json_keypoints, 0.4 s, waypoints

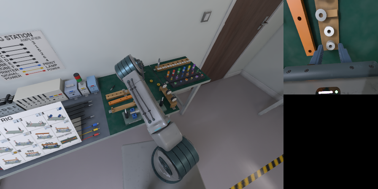R 672 70 39, 0 0 -100, 97 23 0, 38. Base. Head -9 52. Camera -2 139 770, 61 -9 -78, -15 -99 0
{"arm": {"points": [671.5, 69.3, 158.7, 643.6, 63.3, 38.7, 699.7, 76.3, 38.8]}, "base": [0.0, 0.0, 0.000], "head": [-0.149, 0.900]}

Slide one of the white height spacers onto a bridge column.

{"arm": {"points": [672.0, 69.0, 141.6, 643.7, 62.7, 21.7, 699.9, 75.4, 21.6]}, "base": [0.1, 0.0, -0.001], "head": [-0.146, 0.900]}
